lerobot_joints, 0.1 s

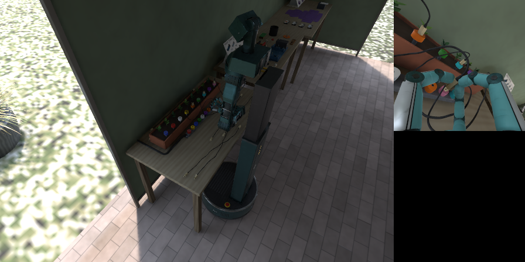R joints 90 -16 99 75 -109 -23, 318 -202 961, 95 -32 -4, -30 -91 27, 8, tips 0 -19 138, 6 4 135, -9 5 134. Torso joints 762. Base. Camera -360 1073 2154, 38 -57 -73, -84 -55 -1
{"j1.pos": 90.4, "j2.pos": -16.4, "j3.pos": 98.9, "j4.pos": 74.6, "j5.pos": -108.5, "j6.pos": -23.0, "grip.pos": 5, "thumb_x.pos": 0.0, "thumb_y.pos": -19.3, "thumb_z.pos": 137.6, "index_x.pos": 6.3, "index_y.pos": 3.7, "index_z.pos": 134.5, "middle_x.pos": -8.6, "middle_y.pos": 5.0, "middle_z.pos": 134.4, "t1.pos": 762.4, "forward.pos": 0.0, "left.pos": 0.0, "turn_left.pos": 0.0}

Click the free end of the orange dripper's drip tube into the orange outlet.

{"j1.pos": 82.6, "j2.pos": -13.5, "j3.pos": 85.4, "j4.pos": 80.4, "j5.pos": -98.5, "j6.pos": -27.6, "grip.pos": 6, "thumb_x.pos": 0.0, "thumb_y.pos": 6.4, "thumb_z.pos": 117.6, "index_x.pos": -14.6, "index_y.pos": -9.5, "index_z.pos": 110.3, "middle_x.pos": 12.4, "middle_y.pos": -8.0, "middle_z.pos": 110.4, "t1.pos": 762.4, "forward.pos": 0.1, "left.pos": 0.0, "turn_left.pos": 0.0}
